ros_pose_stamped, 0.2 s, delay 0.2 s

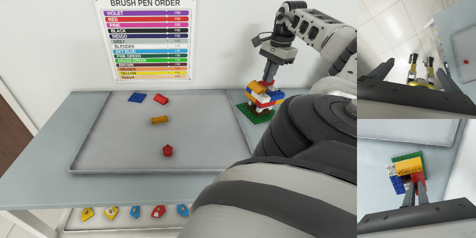R 179 -741 138, 0 0 -100, 83 -56 0, 9. L 375 153 387, 0 0 -100, 0 -100 0, 110. Base. Head -53 41. Camera 91 -68 444, 46 -61 -65, -80 -60 0
right_pose: {position: {x: 0.1793, y: -0.7410, z: 0.1380}, orientation: {x: 0.885, y: 0.467, z: -0.001, w: 0.001}}
right_gripper: {position: 0.0092}
left_pose: {position: {x: 0.3746, y: 0.1530, z: 0.3865}, orientation: {x: 1.000, y: 0.001, z: 0.001, w: 0.000}}
left_gripper: {position: 0.1100}
base: {forward: 0.0000, left: 0.0000, turn_left: 0.000}
head: {pan: -0.928, tilt: 0.709}

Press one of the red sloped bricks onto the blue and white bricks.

right_pose: {position: {x: 0.1800, y: -0.7419, z: 0.1239}, orientation: {x: 0.885, y: 0.466, z: -0.004, w: -0.009}}
right_gripper: {position: 0.0083}
left_pose: {position: {x: 0.3747, y: 0.1528, z: 0.3865}, orientation: {x: 1.000, y: 0.001, z: 0.000, w: 0.000}}
base: {forward: 0.0001, left: 0.0000, turn_left: 0.000}
head: {pan: -0.927, tilt: 0.708}
